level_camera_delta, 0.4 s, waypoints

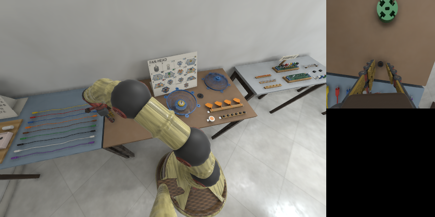R -388 749 363, 0 100 0, 40 0 -92, 36. Base. Camera 788, 0 86 52, 100 -1 0

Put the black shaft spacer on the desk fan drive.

R500517500500500500500 B500500500
